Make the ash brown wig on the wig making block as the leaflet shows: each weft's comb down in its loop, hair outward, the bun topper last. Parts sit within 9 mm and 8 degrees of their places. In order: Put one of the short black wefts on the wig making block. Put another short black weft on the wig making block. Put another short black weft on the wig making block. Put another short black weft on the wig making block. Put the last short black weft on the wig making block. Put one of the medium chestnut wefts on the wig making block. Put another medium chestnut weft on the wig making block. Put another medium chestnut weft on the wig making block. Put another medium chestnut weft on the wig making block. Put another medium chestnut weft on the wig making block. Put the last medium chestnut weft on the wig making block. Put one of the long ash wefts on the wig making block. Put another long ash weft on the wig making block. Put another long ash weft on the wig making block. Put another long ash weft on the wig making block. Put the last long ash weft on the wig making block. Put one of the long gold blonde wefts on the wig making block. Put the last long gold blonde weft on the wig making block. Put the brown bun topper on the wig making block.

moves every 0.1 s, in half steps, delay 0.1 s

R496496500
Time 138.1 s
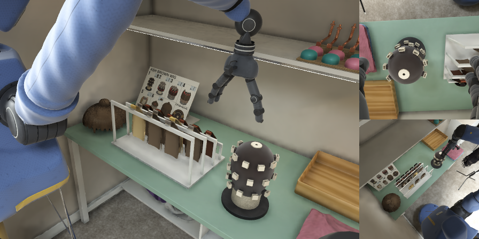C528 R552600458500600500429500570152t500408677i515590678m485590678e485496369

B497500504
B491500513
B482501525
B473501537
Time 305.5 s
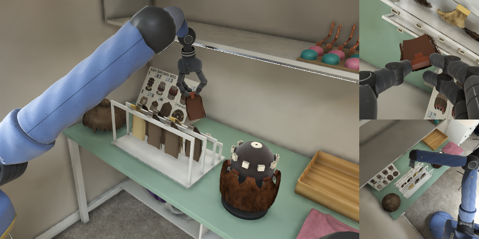C528 R527628551517598512402515516020t500478676i515524678m485517676e485537432

R576516390474462495500e488480480
R568524389474462497500e486478482
R554536388476462499500e498492480
R542548388475462503500
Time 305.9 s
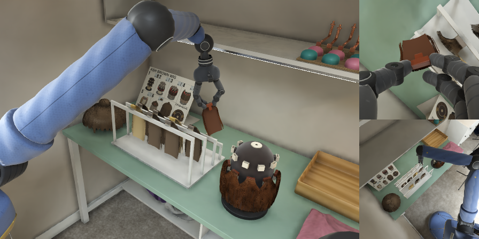C528 R543634528517598501403517484020t500478676i515524678m485517676e484533424

R523560398477464507500
R507566412479468509500
R495566427483472508500
R491558440485478506500
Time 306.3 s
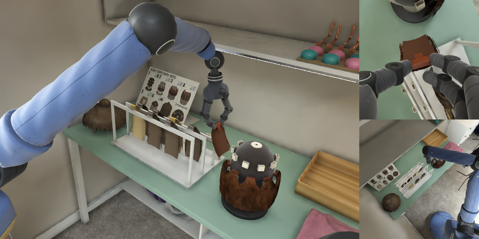C528 R548648507513599490410507457020t500478676i515524678m485517676e486535418

R502540450488486503500
R519522458490492499500
R533510460491498495500
R539502462491500491500
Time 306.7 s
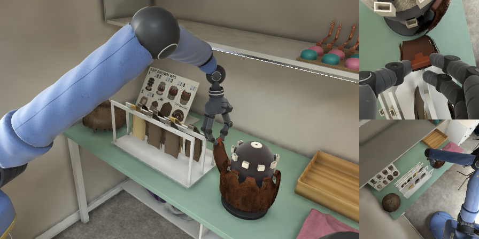C528 R550656496513598483415502448020t500478676i515524678m485517676e487536418

R534500468493500491500
R523498477495500493500
R512498485
hold
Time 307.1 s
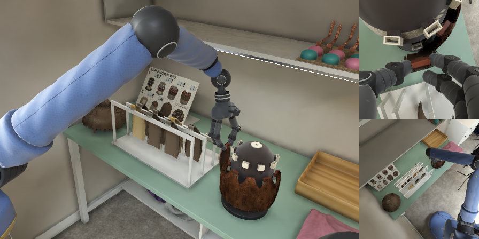C528 R557657490517596478415504448020t500478676i515524678m485517676e487536419

hold
hold
R505502491
R514506484
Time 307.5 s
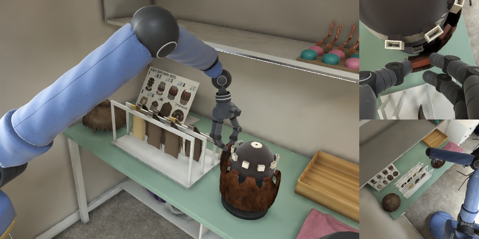C528 R558657490518596478415504448020t500478676i515524678m485517676e487536419

R514508482
R512506485
R505506491500500498500
R499508496
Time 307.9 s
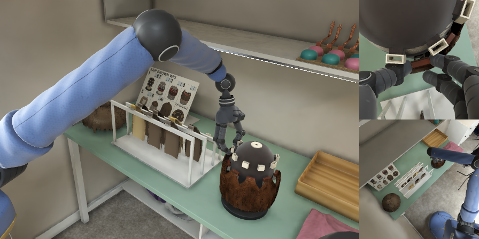C528 R561660487518596478415504448020t500478676i515524678m485517676e488538418

R496510498
R498512498
R500512498
R498512498
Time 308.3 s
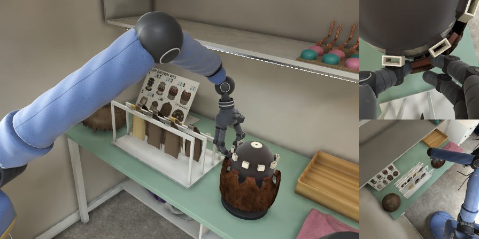C528 R561663487518596478415504448020t500478676i515524678m485517676e489539418

R498508498
R498506498
hold
R496500498t500505499i500490497m500499500
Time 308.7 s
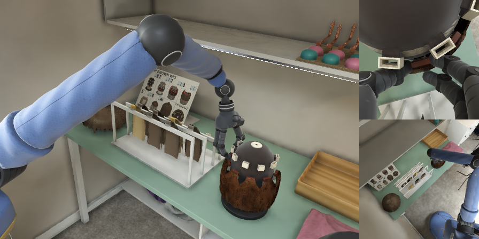C528 R561665487518596478415505448020t500478676i515524678m485517676e490540418

hold
hold
Rt500505499i500493498
Rt500502499i500498499
Rt500499500i500501500m500501500
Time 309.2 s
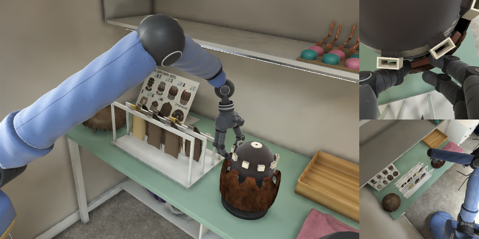C528 R561665487518596478415505448020t500478677i515524678m485516676e490540417

Rt500498500i500502500m500503500
Rt500497500i500503500m500505500
Rt500496500i500504500m500506500
Rt500495500i500505500m500508501
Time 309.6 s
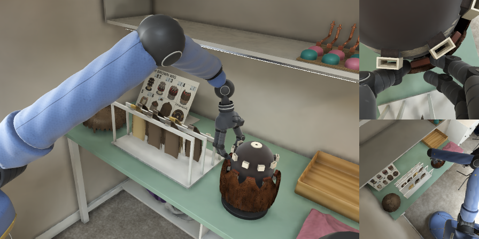C528 R561665487518596478415505448026t500475677i515527678m485520676e490540417

Ri500502500
Rm500505502
Ri500499500m500503501
Rm500502501
R496490501
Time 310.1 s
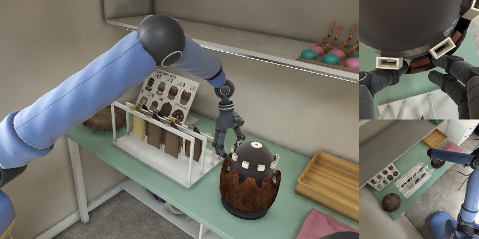C528 R561665487518596478415505448035t500471677i515529678m485527678e490540417

R494482503m500501500
R491476505
R487474506
R485472510
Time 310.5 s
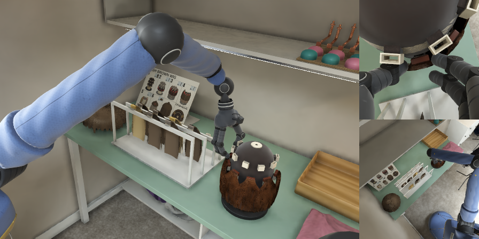C528 R560662488518596478415505448035t500471677i515529678m485528678e489538418

R484470512
R484472512
R485476510
R491484505
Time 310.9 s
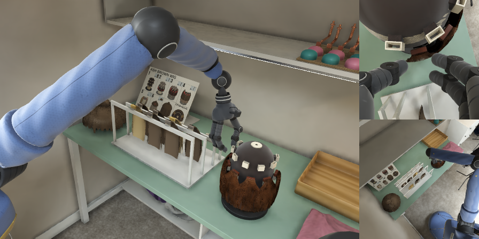C528 R557657491519596478415505448035t500471677i515529678m485528678e486535419

R496492500
hold
hold
R491492505504508500500t500496500i500504500m500504500
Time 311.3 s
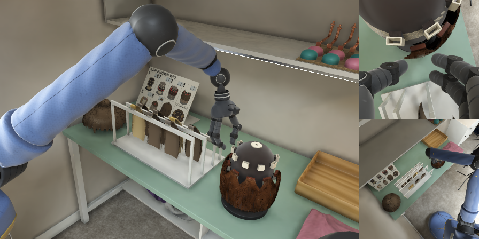C528 R557656491518596478415505448035t500471677i515529678m485528678e486535420

R487488510510516499500t500495500m500505500
R480484516514524498500
R475480519516528498500
R471476525518536498500
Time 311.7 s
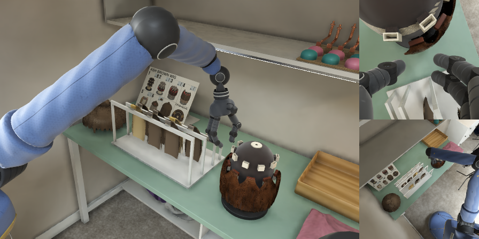C528 R554654494517597484408509461043t500466677i515532678m485532678e488537414

R466474530520542498500e506506481
R461476536522548501500e500498484
R457476539524552501500e511512477
R455482541524554501500
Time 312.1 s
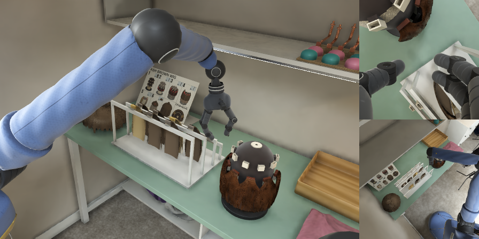C528 R546649502514599494401513495044t500466677i515532678m485533678e488537408

R455486541524556501500
R452486543524558503500
R452486543526556505500
R453486541524554505500
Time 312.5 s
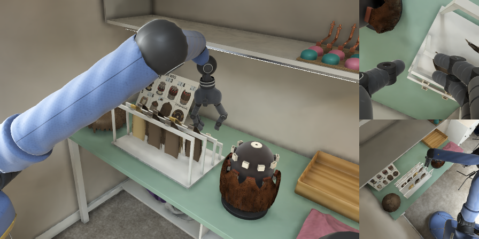C528 R537646512513599506408509539044t500466677i515532678m485533678e494544401

R455486537523550507500
R459490535521546507500
R464492530519540506500
R469494524515532506500
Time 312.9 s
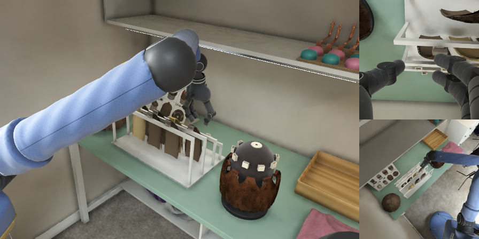C528 R528644520513598517428497570044t500466677i515532678m485533678e498551397

R475494519513526506500
R480496514512520503500
R485498508510514503500
R492498503
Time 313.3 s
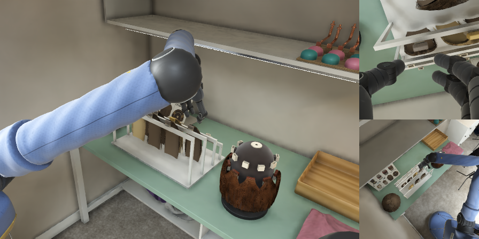C528 R524644525514596524443488581044t500466677i515532678m485533678e501556395

R496496500502502500500
hold
hold
R498512498t500504500i500497500m500496500
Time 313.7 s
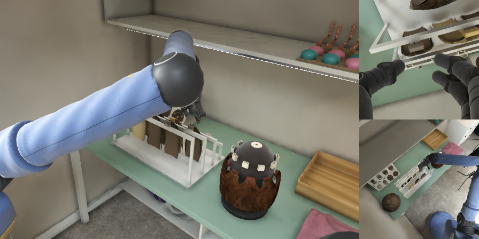C528 R523644525513596525444486582044t500466677i515532678m485533678e501556394

R498526498t500503499i500497499m500498499
R498534498t500503500i500497500m500497500
R496534498t500502500
R496530498t500505499i500496499m500497499
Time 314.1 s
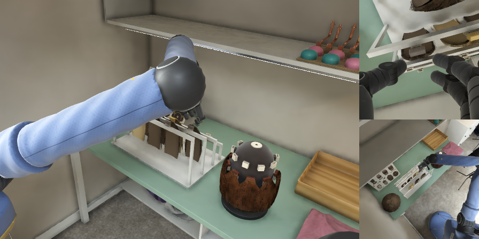C528 R523650525513596525444486582038t500469676i515530678m485530678e503560395

R498524498t500501500i500499500m500499500
R498516498t500499500
R496512498
hold
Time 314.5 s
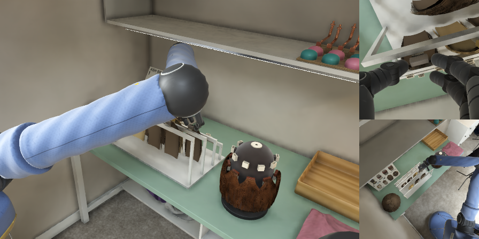C528 R523655525513596525444486582036t500471676i515528678m485529678e505563395

hold
Rt500503500i500496500m500497500
Rt500504500i500495500m500491500
Rm500496500
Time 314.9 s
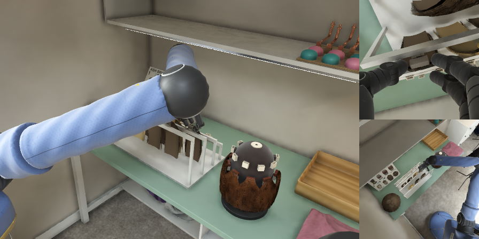C528 R523656525513596525444486582031t500472676i515526678m485526678e505563395

Rt500504500i500495500m500496500
R498496500t500504500i500495500m500496500
hold
Rt500501500i500499500m500500499
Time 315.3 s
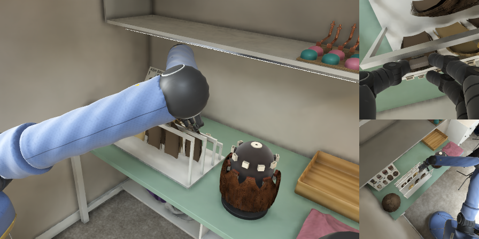C528 R523656525513596525444486582024t500475676i515523679m485521678e505563395

Rt500503499i500497499m500499500
Rt500506498i500495498m500498499
Rt500507498i500494498m500497499
Rt500508498i500493498m500496499
Rt500507498
Ri500492498
